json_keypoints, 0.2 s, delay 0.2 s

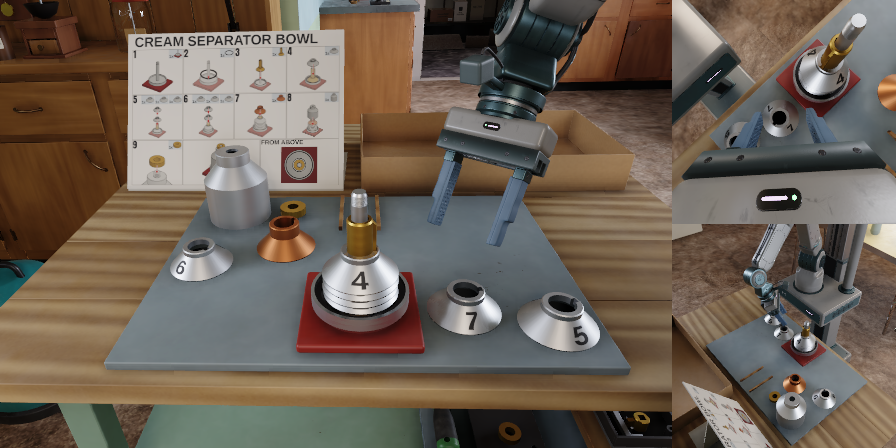R 398 193 125, -39 32 -86, 63 78 0, 63. Base. Camera -69 308 393, 87 6 -50, 5 -100 -3
{"arm": {"points": [444.4, 154.5, 228.7, 371.7, 160.7, 124.8, 423.8, 224.7, 125.0]}, "base": [0.0, 0.0, 0.000]}

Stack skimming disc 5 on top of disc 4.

{"arm": {"points": [419.0, 74.2, 199.6, 346.1, 78.5, 95.8, 397.1, 143.5, 95.5]}, "base": [-0.2, 0.0, 0.000]}
